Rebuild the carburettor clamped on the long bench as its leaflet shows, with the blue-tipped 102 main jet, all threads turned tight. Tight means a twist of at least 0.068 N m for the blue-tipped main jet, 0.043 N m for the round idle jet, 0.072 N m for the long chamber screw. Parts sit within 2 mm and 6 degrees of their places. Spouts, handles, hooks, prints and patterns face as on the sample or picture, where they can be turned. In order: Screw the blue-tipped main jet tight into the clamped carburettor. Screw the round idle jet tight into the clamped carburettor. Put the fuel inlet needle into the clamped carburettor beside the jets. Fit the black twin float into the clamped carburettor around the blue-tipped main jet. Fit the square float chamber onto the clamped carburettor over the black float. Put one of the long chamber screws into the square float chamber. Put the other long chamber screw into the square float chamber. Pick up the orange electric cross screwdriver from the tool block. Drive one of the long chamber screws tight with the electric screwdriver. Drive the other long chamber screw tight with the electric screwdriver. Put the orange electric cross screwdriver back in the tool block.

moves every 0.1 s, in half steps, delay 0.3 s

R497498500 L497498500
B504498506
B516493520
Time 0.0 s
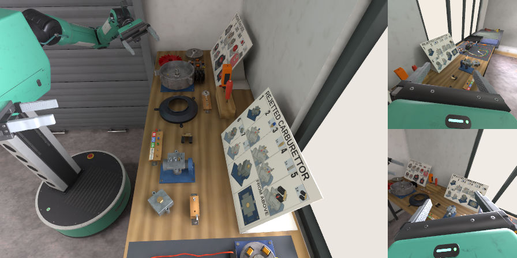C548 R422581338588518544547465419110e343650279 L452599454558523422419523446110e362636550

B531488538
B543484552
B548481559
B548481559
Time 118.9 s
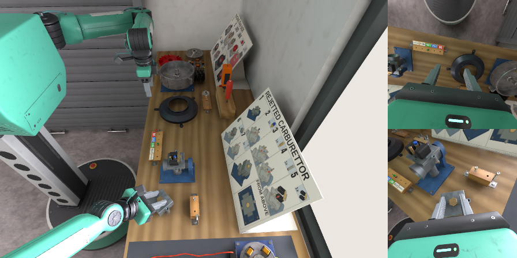C548 R471678327555567551568500427036e388594238 L456633425500600501496499600059e438596514

R497496503500500500464
hold
R498498501
hold
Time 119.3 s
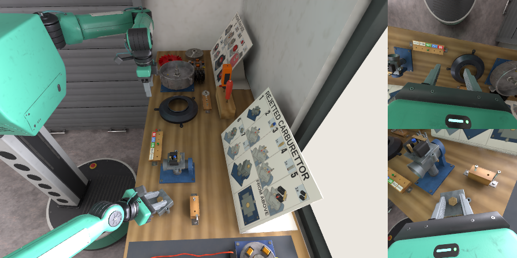C548 R471679327555567550568500427032e389595238 L456633425500600501496499600059e438596514

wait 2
R498486501500502500500
R497470500500504500500
R499442498500514500500
R500418500500526500500e481488492
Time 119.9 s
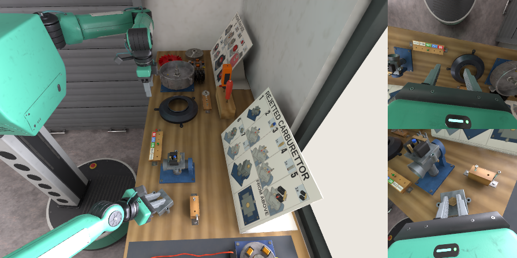C548 R471679327555567551568500427020e389595238 L456633425500600501496499600059e438596514

R501402507500534500500e487488493
R501394520500536500500e506490501
R499402540500538500500e537498514
R498416561499538498500e575504532
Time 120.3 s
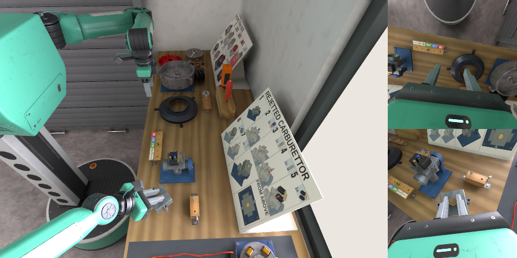C548 R472668326559567544560500420020e385593236 L456633425500600501496499600059e438596514

R498442584500538497500e612510554
R497466595502538499500e635518579
R495486596500536500500e638528595
R495496586500530500500e617532598
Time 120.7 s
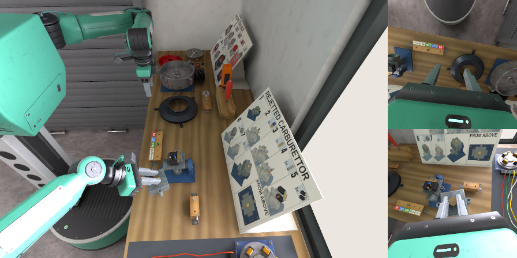C548 R472648334569568526535500406020e392592239 L455633425500600501496499600059e438596514

R493504562499522498500e583524577
R496502537499514498500e549516551
R497500515500506500500
hold
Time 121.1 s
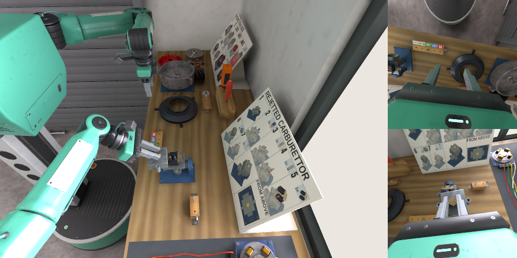C548 R471644353574567507510500400020e418597257 L456633425500600501496499600059e438596514

hold
hold
R497498500
hold
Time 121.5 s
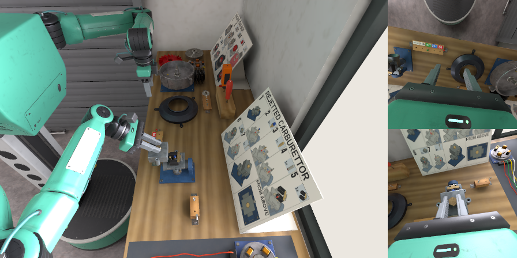C548 R471644358574567503504500400020e425599264 L456633425500600501496499600059e438596514

hold
R496498498
hold
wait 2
R508498501
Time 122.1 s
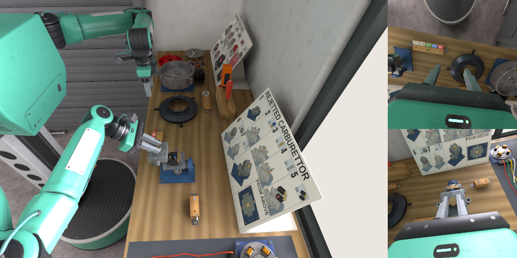C548 R471645358574567503504500400020e425599264 L456633425500600501496499600059e438596514

R520498499
R533500499
R544500501500500497500
R548500500e507496505
R546500499e508492507
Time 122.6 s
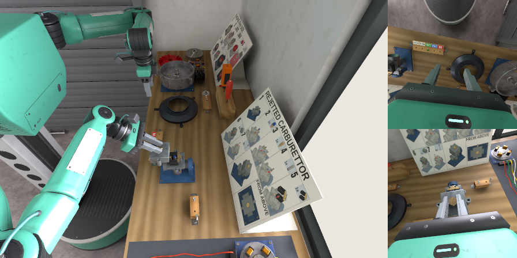C548 R473645358574567502504500400020e425599264 L456633425500600501496499600059e438596514

R533508499502500499500
R516516500
R503522500
R500524500
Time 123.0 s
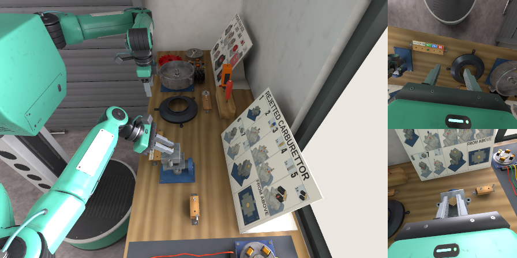C548 R482646358575566502504500400020e426599265 L456633425500600501496499600059e438596514

R498522501
R498516501
R497510500
R497506500
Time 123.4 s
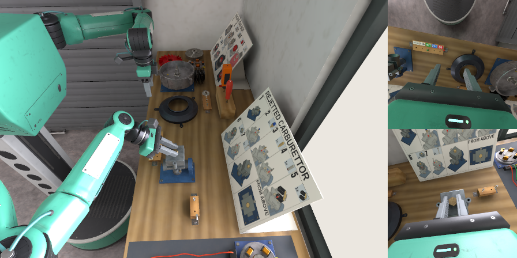C548 R486650358575566503503500400020e426602266 L456633425500600501496499600059e438596514

hold
R497500500
hold
hold
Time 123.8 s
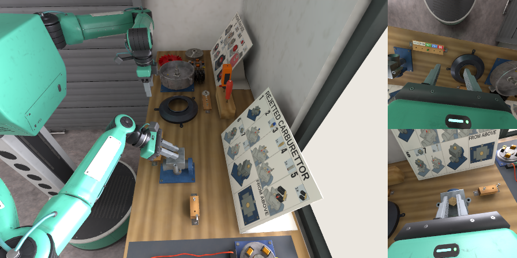C548 R486654358575566503504500400020e426603266 L456633425500600501496499600059e438596514

R499500498500500500510
hold
hold
hold
hold
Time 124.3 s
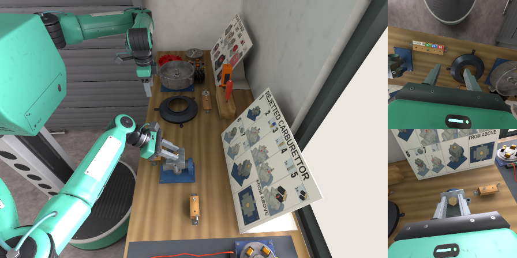C548 R486654358575567503504500400030e426603266 L456633425500600501496499600059e438596514

hold
R497488500
R497476500500502500500
R501464494501508507500e509476505
R503458488501514517497e513464507
R511460468502520524500e507462499
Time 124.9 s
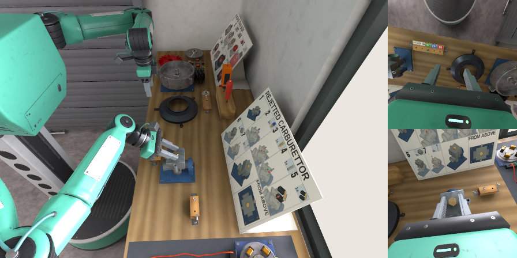C548 R486652357575566503503500400030e426603266 L456633425500600501496499600059e438596514

R520472451501522527500e499470493
R525490442504524527500e494480489
R526502440505524529500
R524510447506520526500
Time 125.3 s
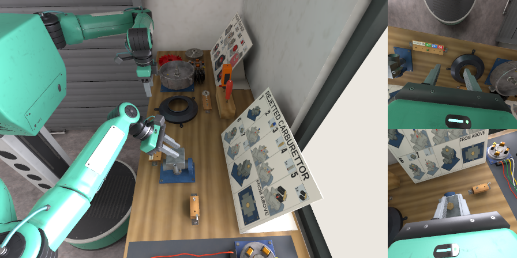C548 R488645353565576495492500400027e427597266 L456633426500600501496499600059e438596514

R521514452505518522497
R519522454506520521500
R522530451509522524500
R521542452511524527500
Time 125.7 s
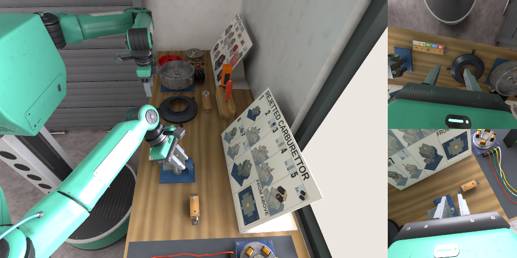C548 R494646341547587489476501403027e426594264 L456633425500600501496499600059e438596514

R517550458511524527500
R511558468513524526500
R507564479513524526496
R503566488514524524500
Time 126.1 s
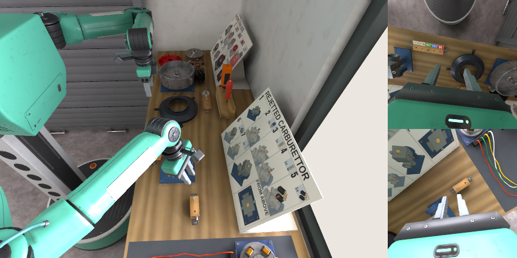C548 R499654331528595489460501408024e425596264 L456633425500600501496499600059e438596514

R499560493515522522500
R496546498513516516500
R496530501508510509500
R497514503504506505500
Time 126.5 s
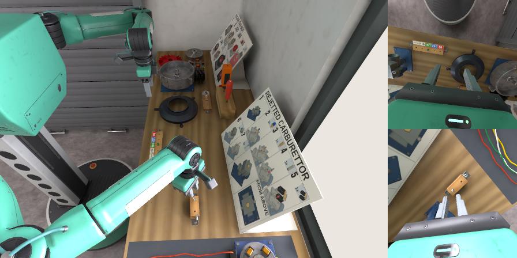C548 R500668327507600495444500417020e427603267 L456633425500600501496499600059e438596514

R498502501
hold
hold
R497510500
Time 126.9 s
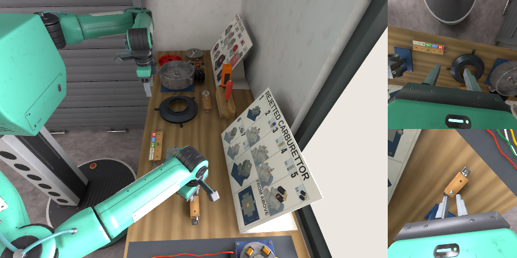C548 R500674327500600500438500421020e427607269 L456633425500600501496499600059e438596514

R498520501
R497526503
R498522501
R497512500
hold
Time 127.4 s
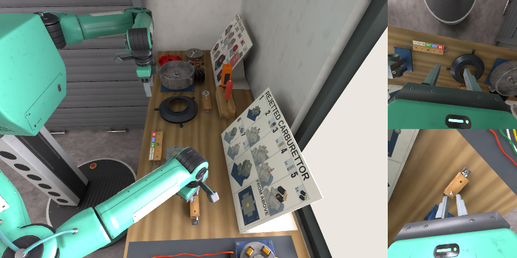C548 R500676327500600500438500421020e427608269 L456633425500600501496499600059e438596514

hold
R498498501500500500496
hold
R498498501500500500496
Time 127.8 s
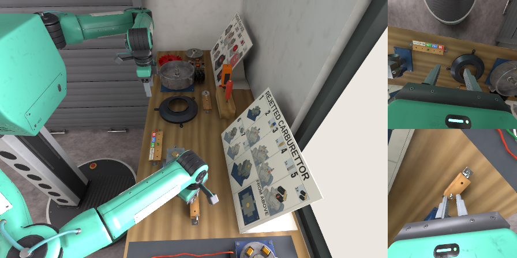C548 R500679327500600500438500421020e427609270 L456633425500600501496499600059e438596514

hold
R497498500499500498497
hold
R497498500500500500497
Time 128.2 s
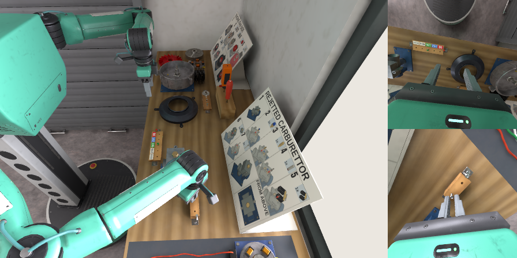C548 R500679327500600500438500421012e427609270 L456633425500600501496499600059e438596514

hold
hold
hold
R498488501e504490502
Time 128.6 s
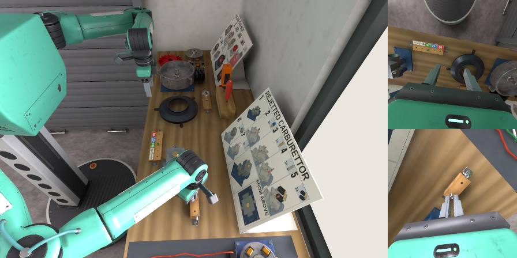C548 R500679327501600500438500421008e427609270 L456633425500600501496499600059e438596514

R498474501
R500456500
R497444500500504500500
R496428501500516500500
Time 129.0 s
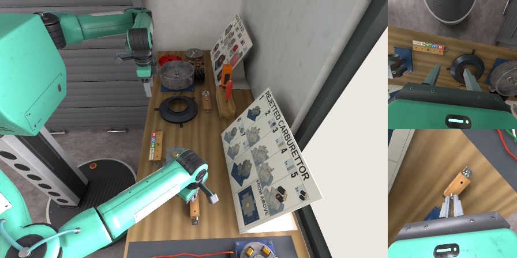C548 R500678327500600500438500421008e427609270 L456633425500600501496499600059e438596514

R497416505500526500500
R493410516500532500500
R487408526500536500500
R481416543500538500500
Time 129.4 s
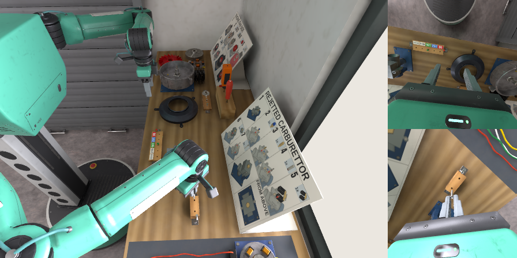C548 R500665327501600500432500426008e427603268 L456633425500600501496499600059e438596514

R476428560503536500500
R472450571501534502500
R470470575500532500500
R474488567500528500500
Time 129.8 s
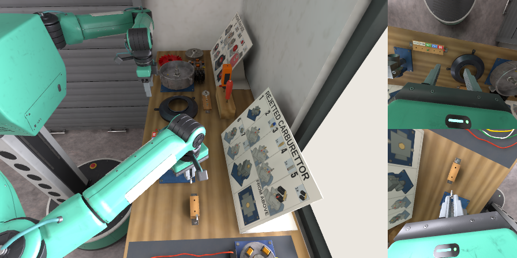C548 R497647334501600500415501447008e429597269 L456633425500600501496499600059e438596514

R477496557500524500500
R475500561501526502500
R471502572501528502500e524502540
R469506576500530500500
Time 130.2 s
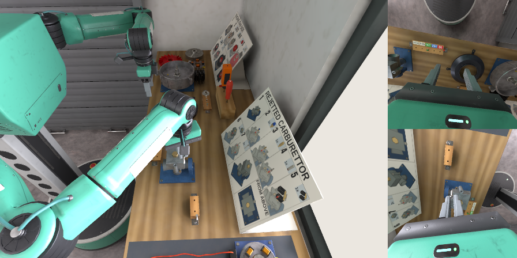C548 R492642347501600500406501465008e434595275 L456633425500600501496499600059e438596514

R471508572502528499500
R479510553502522499500
R487510528500514500500
R493506511
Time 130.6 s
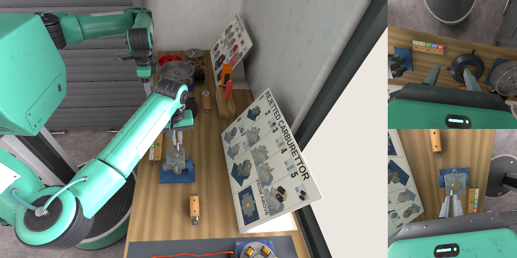C548 R487642362501600500401501485008e438595283 L456633425500600501496499600059e438596514

hold
hold
hold
hold
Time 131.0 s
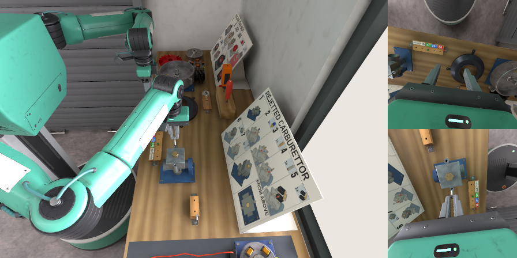C548 R484645370501600500400501496008e440597287 L456633426500600501496499600059e438596514

hold
R499498498
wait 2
R497506497500500503500
R497514497
R499518498500500503500
R499518498
R497524500
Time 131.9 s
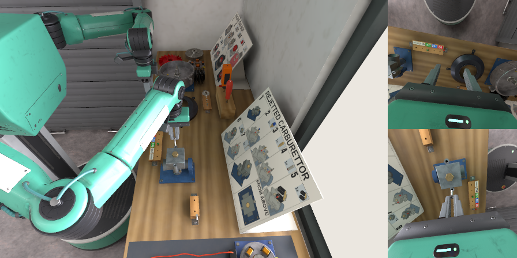C548 R484646369499600500400499496008e440597287 L456633426500600501496499600059e438596514

R497532500499500498500
R497528500
R497522500
R499516498
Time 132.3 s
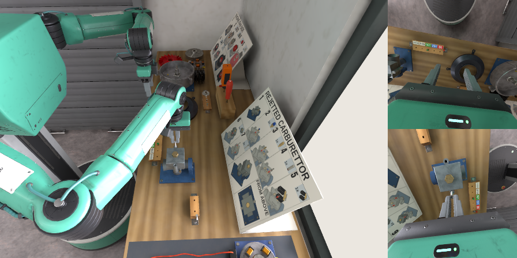C548 R484651369499600499400499496008e440600288 L456633426500600501496499600059e438596514

R499510498
R499504498
hold
hold
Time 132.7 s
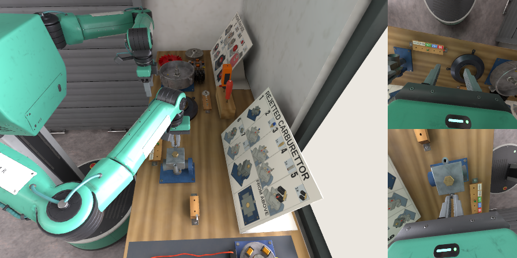C548 R484655369499600499400499496008e440602288 L456633426500600501496499600059e438596514

hold
R499498498500500500509
hold
hold
hold
